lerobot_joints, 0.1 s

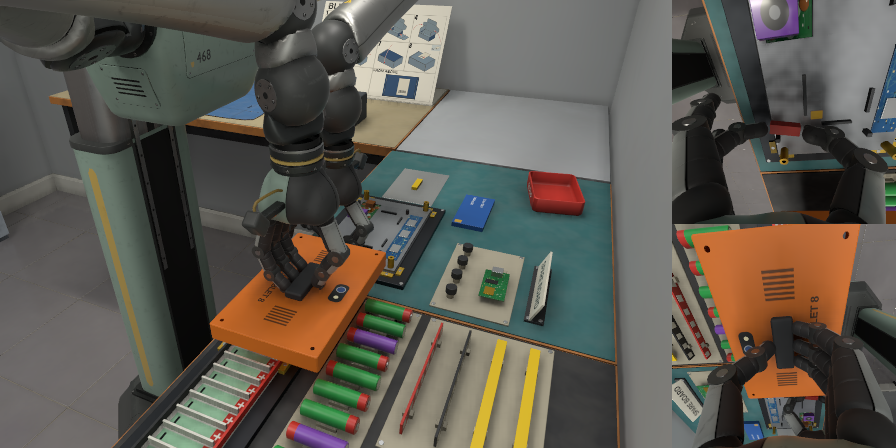R joints 121 55 -122 130 -74 9 -19, 414 -266 95, 1 1 -100, -100 0 -1, 18, tips 0 -19 145, 23 17 146, 0 17 146, -23 17 146. L joints 100 -2 -109 109 -69 5 8, 360 -67 15, -4 1 -100, 98 -19 -4, 36, tips 0 29 128, 23 -77 145, 0 -24 131, -23 -78 145. Torso joints 661. Base. Camera 669 -722 467, -36 79 -50, 91 41 -1
{"right_j1.pos": 120.9, "right_j2.pos": 55.0, "right_j3.pos": -121.8, "right_j4.pos": 129.8, "right_j5.pos": -74.0, "right_j6.pos": 8.8, "right_j7.pos": -18.7, "right_grip.pos": 15, "right_thumb_x.pos": 0.0, "right_thumb_y.pos": -18.6, "right_thumb_z.pos": 144.8, "right_index_x.pos": 23.0, "right_index_y.pos": 17.4, "right_index_z.pos": 146.3, "right_middle_x.pos": 0.0, "right_middle_y.pos": 17.5, "right_middle_z.pos": 146.4, "right_ring_x.pos": -23.0, "right_ring_y.pos": 17.4, "right_ring_z.pos": 146.1, "left_j1.pos": 99.7, "left_j2.pos": -1.9, "left_j3.pos": -108.5, "left_j4.pos": 108.5, "left_j5.pos": -68.8, "left_j6.pos": 5.3, "left_j7.pos": 8.2, "left_grip.pos": 28, "left_thumb_x.pos": 0.0, "left_thumb_y.pos": 28.7, "left_thumb_z.pos": 127.5, "left_index_x.pos": 23.0, "left_index_y.pos": -77.4, "left_index_z.pos": 145.1, "left_middle_x.pos": 0.0, "left_middle_y.pos": -24.5, "left_middle_z.pos": 130.6, "left_ring_x.pos": -23.0, "left_ring_y.pos": -78.0, "left_ring_z.pos": 144.8, "t1.pos": 660.7, "forward.pos": 0.0, "left.pos": 0.0, "turn_left.pos": 0.0}

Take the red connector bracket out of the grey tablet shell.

{"right_j1.pos": 120.9, "right_j2.pos": 55.0, "right_j3.pos": -121.8, "right_j4.pos": 129.9, "right_j5.pos": -74.0, "right_j6.pos": 8.9, "right_j7.pos": -18.7, "right_grip.pos": 3, "right_thumb_x.pos": 0.0, "right_thumb_y.pos": 0.5, "right_thumb_z.pos": 136.8, "right_index_x.pos": 23.0, "right_index_y.pos": 4.6, "right_index_z.pos": 141.5, "right_middle_x.pos": 0.0, "right_middle_y.pos": 5.9, "right_middle_z.pos": 142.4, "right_ring_x.pos": -23.0, "right_ring_y.pos": 4.5, "right_ring_z.pos": 141.2, "left_j1.pos": 100.5, "left_j2.pos": -1.1, "left_j3.pos": -107.7, "left_j4.pos": 109.4, "left_j5.pos": -69.4, "left_j6.pos": 6.1, "left_j7.pos": 8.9, "left_grip.pos": 30, "left_thumb_x.pos": 0.0, "left_thumb_y.pos": 31.1, "left_thumb_z.pos": 129.1, "left_index_x.pos": 23.0, "left_index_y.pos": -77.4, "left_index_z.pos": 145.1, "left_middle_x.pos": 0.0, "left_middle_y.pos": -24.2, "left_middle_z.pos": 130.2, "left_ring_x.pos": -23.0, "left_ring_y.pos": -77.6, "left_ring_z.pos": 145.0, "t1.pos": 660.7, "forward.pos": 0.1, "left.pos": 0.1, "turn_left.pos": 0.0}
